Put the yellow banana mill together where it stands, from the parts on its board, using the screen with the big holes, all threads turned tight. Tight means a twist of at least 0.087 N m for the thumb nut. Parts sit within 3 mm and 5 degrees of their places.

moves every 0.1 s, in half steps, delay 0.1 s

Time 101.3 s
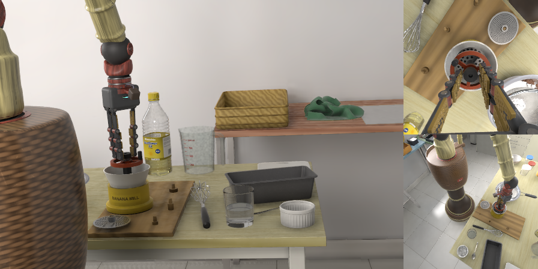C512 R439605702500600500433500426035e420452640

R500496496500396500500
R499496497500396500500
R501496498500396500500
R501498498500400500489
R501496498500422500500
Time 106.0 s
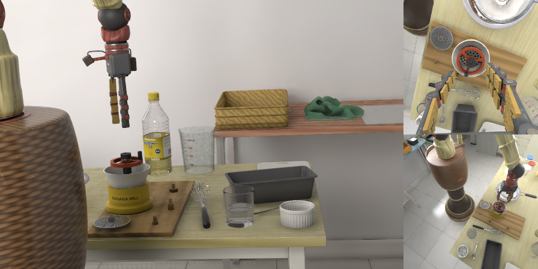C512 R439582702500600500470500595068e417438631

hold
hold
R500496496
R500496496
Re501500512
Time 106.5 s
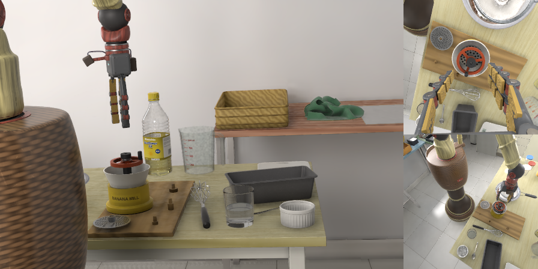C512 R439582701500600500470500595070e417438631

hold
hold
hold
hold
hold
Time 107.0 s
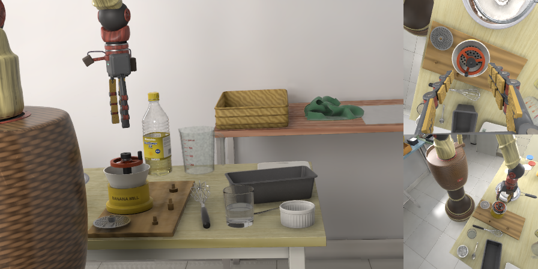C512 R439582701500600500470500595070e417437631

hold
hold
hold
hold
hold
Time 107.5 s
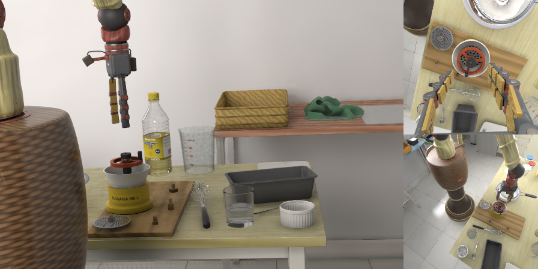C512 R439582701500600500470500595070e417437631

done
